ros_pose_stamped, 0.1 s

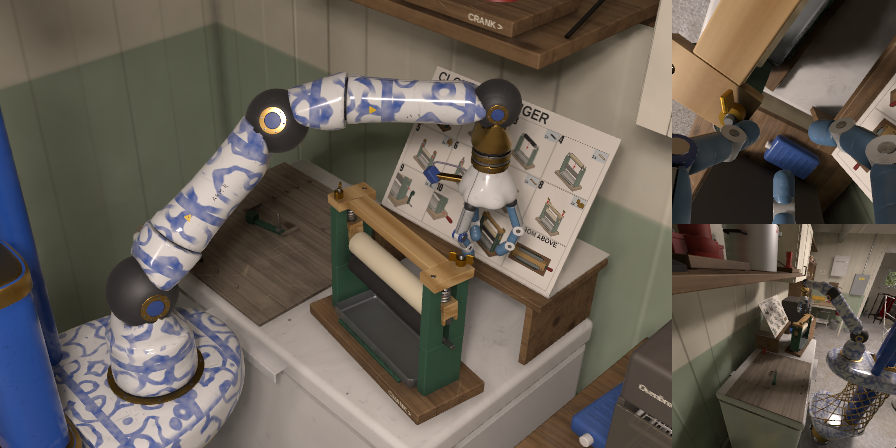R 522 -294 304, 0 0 -100, 100 -3 0, 43, tips 0 -29 146, 26 15 147, -26 15 147. Base. Camera -420 -986 1121, 55 62 -56, 74 -67 -1
pose: {position: {x: 0.5218, y: -0.2940, z: 0.3037}, orientation: {x: 0.718, y: 0.696, z: 0.000, w: 0.001}}
gripper: {position: 0.0435}
thumb: {thumb_x: 0.0000, thumb_y: -0.0295, thumb_z: 0.1464}
index: {index_x: 0.0258, index_y: 0.0150, index_z: 0.1467}
middle: {middle_x: -0.0259, middle_y: 0.0150, middle_z: 0.1467}
base: {forward: 0.0000, left: 0.0000, turn_left: 0.000}

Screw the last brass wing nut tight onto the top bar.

pose: {position: {x: 0.4998, y: -0.3021, z: 0.3034}, orientation: {x: 0.651, y: 0.759, z: 0.004, w: 0.000}}
gripper: {position: 0.0433}
thumb: {thumb_x: 0.0000, thumb_y: -0.0286, thumb_z: 0.1465}
index: {index_x: 0.0259, index_y: 0.0147, index_z: 0.1461}
middle: {middle_x: -0.0261, middle_y: 0.0153, middle_z: 0.1468}
base: {forward: 0.0000, left: -0.0002, turn_left: -0.001}
